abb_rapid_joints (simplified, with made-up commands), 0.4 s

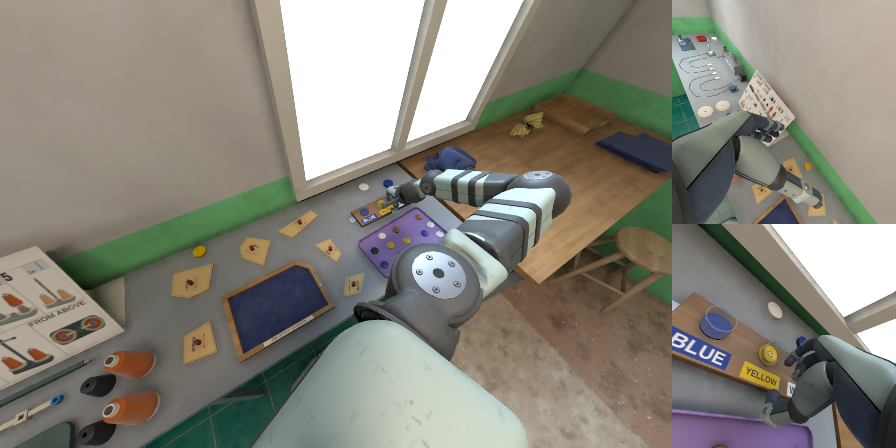R joints 85 109 63 99 24 21 -67, 301 -622 52, 0 -1 -100, 75 -67 0, 23, tips 13 14 91, 14 63 91, 5 36 60, -8 34 53. L joints 166 29 70 90 80 -29 53, 468 123 626, 48 -68 -56, -56 -73 40, 81, tips 13 10 103, 18 -89 104, 3 -89 105, -11 -90 102. Torso joints 783. Base. Head -50 54. Camera 100 -59 706, 38 -45 -81, -77 -64 0
T_ROB_R: MoveAbsJ [85.0,108.7,62.8,98.8,24.5,20.8,-66.8], v10, fine, tool0;
T_ROB_R: g_MoveTo 23.1;
T_ROB_R: Set_thumb [13.1,13.8,90.6];
T_ROB_R: Set_index [13.7,62.7,91.4];
T_ROB_R: Set_middle [5.3,36.4,60.3];
T_ROB_R: Set_ring [-8.3,33.8,53.4];
T_ROB_L: MoveAbsJ [165.9,29.3,69.8,90.4,79.5,-28.8,53.3], v10, fine, tool0;
T_ROB_L: g_MoveTo 80.6;
T_ROB_L: Set_thumb [12.6,10.3,103.3];
T_ROB_L: Set_index [17.8,-89.0,104.3];
T_ROB_L: Set_middle [3.4,-89.5,105.3];
T_ROB_L: Set_ring [-10.6,-90.1,102.1];
Set_torso [782.7];
Set_base [0.0,0.0,0.0];
Set_head [-50.0,54.0];

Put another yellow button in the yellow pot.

T_ROB_R: MoveAbsJ [81.0,123.9,57.9,114.2,15.6,24.5,-73.7], v300, fine, tool0;
T_ROB_R: g_MoveTo 26.3;
T_ROB_R: Set_thumb [13.1,12.8,90.6];
T_ROB_R: Set_index [13.4,66.0,91.1];
T_ROB_R: Set_middle [5.3,36.4,62.3];
T_ROB_R: Set_ring [-8.4,33.6,54.9];
T_ROB_L: MoveAbsJ [165.7,29.2,69.8,90.2,79.4,-28.7,53.2], v10, fine, tool0;
Set_base [-0.2,0.1,0.0];
